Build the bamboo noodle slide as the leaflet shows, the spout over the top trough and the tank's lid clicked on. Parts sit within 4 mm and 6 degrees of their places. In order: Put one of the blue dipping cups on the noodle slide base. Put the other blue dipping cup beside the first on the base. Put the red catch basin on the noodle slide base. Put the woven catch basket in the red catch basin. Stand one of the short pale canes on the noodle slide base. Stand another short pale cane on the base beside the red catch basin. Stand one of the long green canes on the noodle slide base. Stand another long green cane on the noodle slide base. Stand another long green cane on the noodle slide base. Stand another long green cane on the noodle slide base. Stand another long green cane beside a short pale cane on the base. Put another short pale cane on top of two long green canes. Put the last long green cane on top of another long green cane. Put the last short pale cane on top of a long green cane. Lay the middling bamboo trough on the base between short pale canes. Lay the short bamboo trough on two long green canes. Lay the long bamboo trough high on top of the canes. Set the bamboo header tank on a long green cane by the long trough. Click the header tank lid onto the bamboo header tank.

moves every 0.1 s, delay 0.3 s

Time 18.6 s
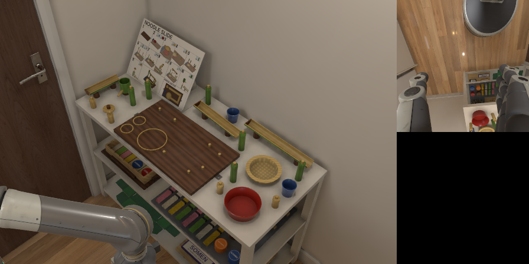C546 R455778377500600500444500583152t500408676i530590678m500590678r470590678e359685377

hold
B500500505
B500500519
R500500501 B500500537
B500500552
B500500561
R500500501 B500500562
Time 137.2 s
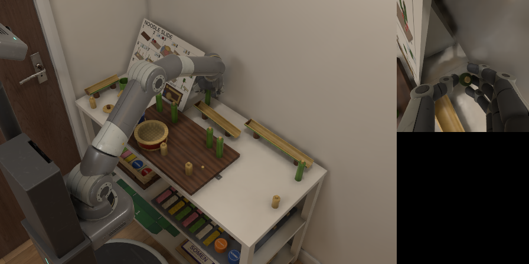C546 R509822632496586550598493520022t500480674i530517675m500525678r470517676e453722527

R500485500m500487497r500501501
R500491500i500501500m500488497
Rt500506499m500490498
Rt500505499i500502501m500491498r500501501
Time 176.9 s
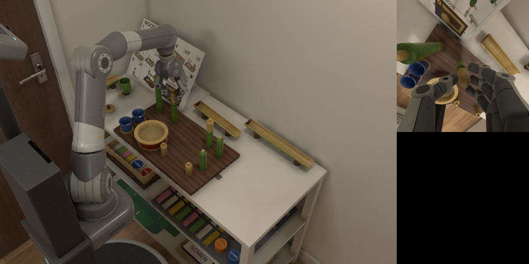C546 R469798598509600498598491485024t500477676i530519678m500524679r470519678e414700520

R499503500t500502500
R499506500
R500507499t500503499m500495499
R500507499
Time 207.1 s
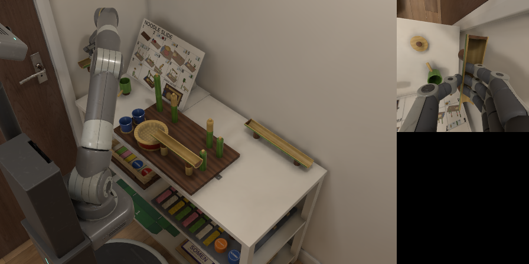C546 R386786652473591531438459567000t500488675i530510678m500509677r470508677e420712533

R523489477500517501500
R524494476500518500500
R524498477500519500500
R524499477499519500500
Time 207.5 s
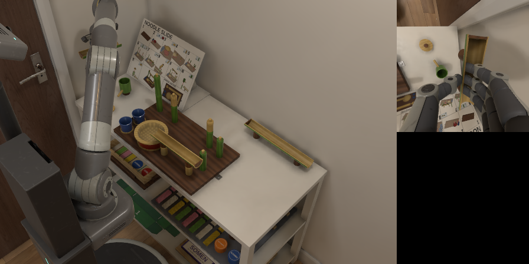C546 R392776647477591534448459575000t500488675i530510678m500509677r470508677e420705525

R525499477499518500500
R524499477500518500500
R524499477500518499500
R524499477500518499500
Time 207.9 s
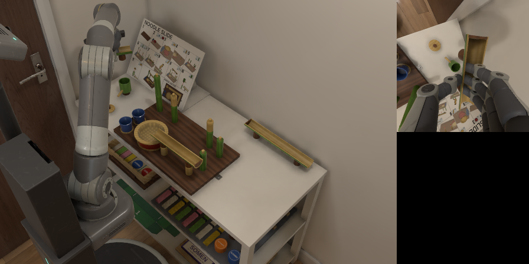C546 R404775635488591540475458587000t500488675i530510678m500509677r470508677e418694509

R524499477499518500500
R524499477499518500500
R524499477500518500500
R524499478500518499500
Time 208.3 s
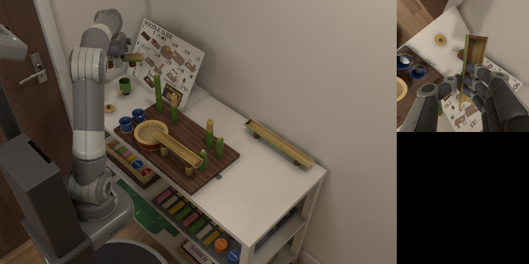C546 R415775625500591542500458591000t500488675i530510678m500509677r470508677e414688498

R524499478500519499500
R524499478500519500500
R524499478499518500500
R524499478499518500500
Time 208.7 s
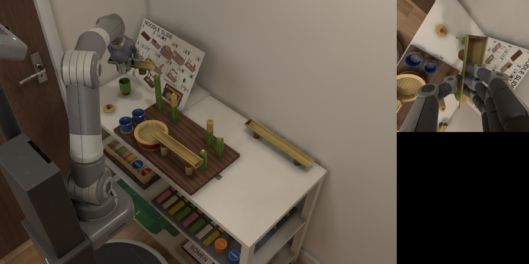C546 R426774615512591540525458587000t500488675i530510678m500509677r470508677e412685490

R524499478500518500500
R524499477500518499500
R525499477499519499500
R524500478499519500500
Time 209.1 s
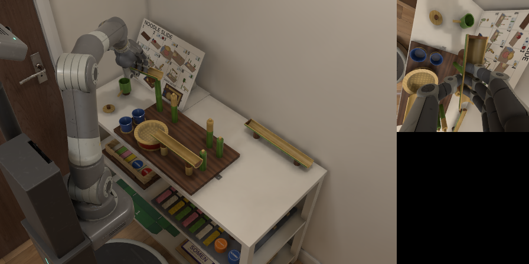C546 R435774606521591536546458578000t500488675i530510678m500509677r470508677e411684486

R524500479500518500500
R525499478500518499500
R524499478500519499500
R524499478499519500500
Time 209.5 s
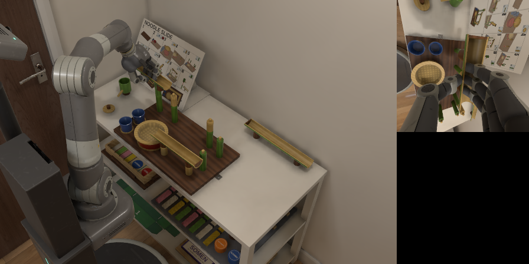C546 R447774594531591528568458560000t500488675i530510678m500509677r470508677e410683481

R525499478499518500500
R525499479500518499500
R524500478500519499500
R524499478500519500500
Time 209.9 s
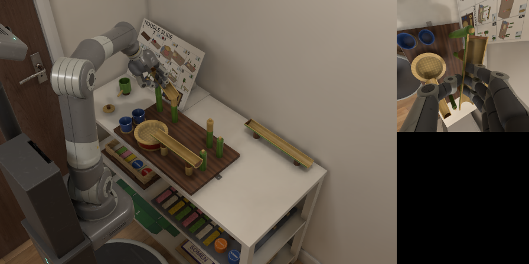C546 R458774584538591518582458539000t500488675i530510678m500509677r470508677e411683479

R525499478500518500500
R525499479499518500500
R525499479499518500500
R525499479500518499500
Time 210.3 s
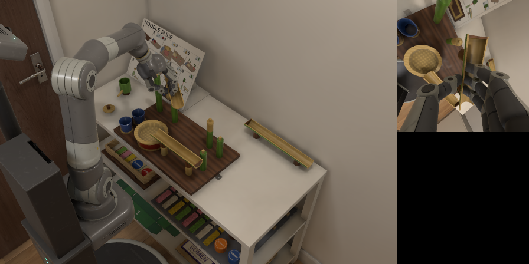C546 R467773575541591508589458517000t500488675i530510678m500509677r470508677e411683479

R525499478500519499500
R525500478499519500500
R526500479499518500500
R525499479500518499500
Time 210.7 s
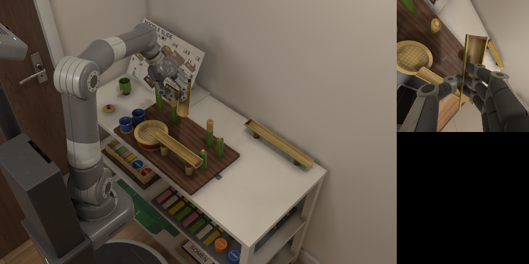C546 R479773564542591495590458489000t500488675i530510678m500509677r470508677e413683480

R525499478500518499500
R525501478499518500500
R526503478499519500500
R524508480500518499500
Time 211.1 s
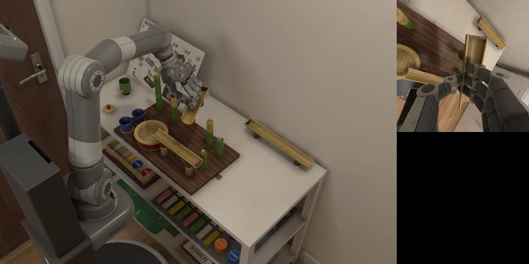C546 R490773554539590483583457464000t500488675i530510678m500509677r470508677e416684483

R522514481500516499500
R516524486500511500500
R511532491500507500500
R505536495500504499500i500488495
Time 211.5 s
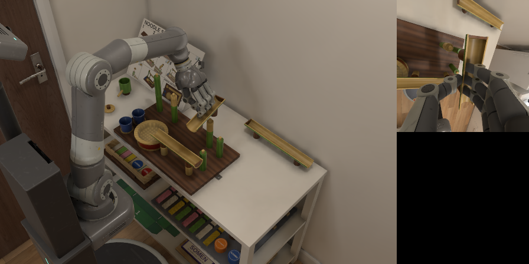C546 R500775545534590474572457445000t500488675i530510678m500509677r470508677e420685487

R502535498500501499500
R500527500
R499518500
R499508500
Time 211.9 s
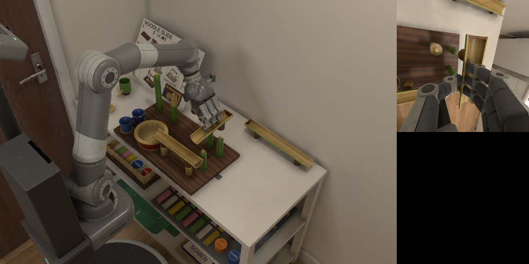C546 R505790540530590469564457436000t500488675i530510678m500509677r470508677e425688493

hold
hold
hold
R501501501
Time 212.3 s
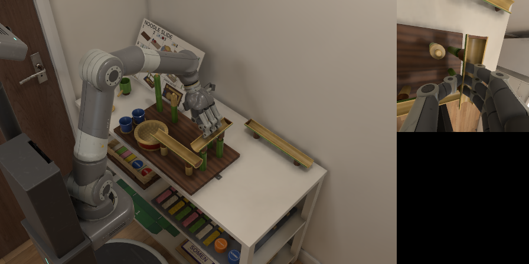C546 R505796540531590470564457436000t500488675i530510678m500509677r470508677e426689495

R502504501
R501506501500501500500
R500506500
R500505500
R500505500
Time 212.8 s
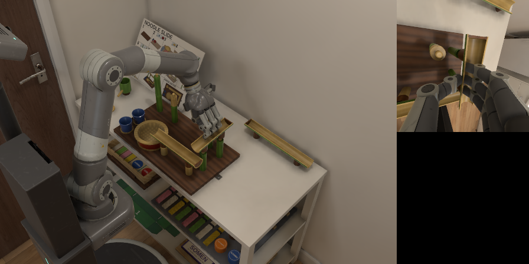C546 R505798541531590470564457436000t500488675i530510678m500509677r470508677e426689496

hold
hold
hold
R500502500
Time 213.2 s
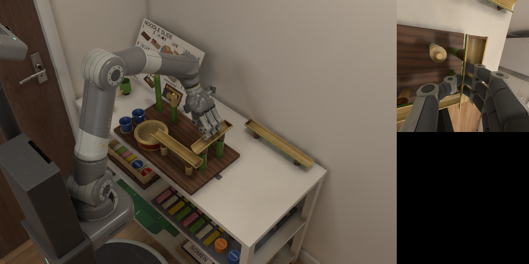C546 R505800541530590469563457436000t500488675i530510678m500509677r470508677e427690497

R500505500
R500506500
R500505500
hold
hold
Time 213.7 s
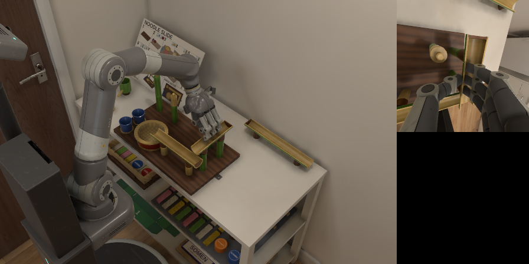C546 R505801541531590469563457436000t500488675i530510678m500509677r470508677e427690498

hold
Rt500510496i500494497m500494498r500495498
Rt500501500i500499500m500499500r500499500
Rt500498500i500501500m500502500r500501500
Rt500497500i500503500m500503500r500503500
Rt500496500i500504500m500504500r500504500
Rt500492500i500509500m500508500r500510500
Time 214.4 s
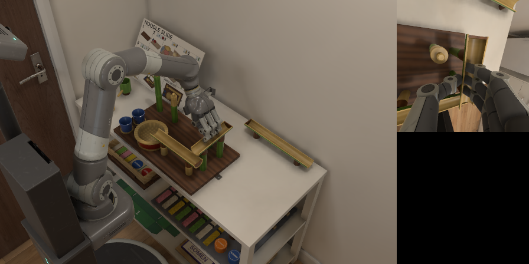C546 R505802541531590470563457436000t500487675i530511678m500510678r470509678e427690498

Rt500492500m500508500r500509500
Rt500495500
Ri500502500
hold
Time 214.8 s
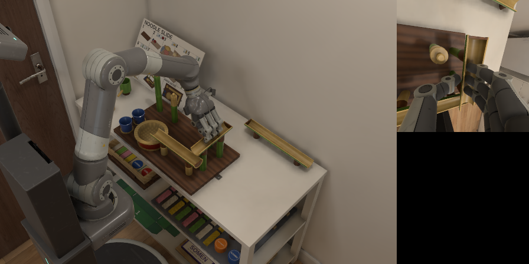C546 R505802541531590470563457436014t500480675i530518678m500517678r470517678e427690498

R500495500t500499500r500501500
R500488500
R501479500500499500500
R504471500500497500500
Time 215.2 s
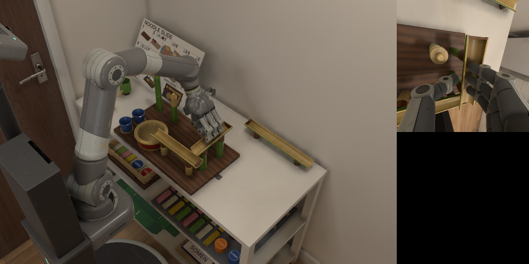C546 R505802541531590469563457436019t500478675i530520678m500520678r470520678e427690498

R510471501500493500500
R518478503500489500500
R524487504499485500500
R527494505500483500500
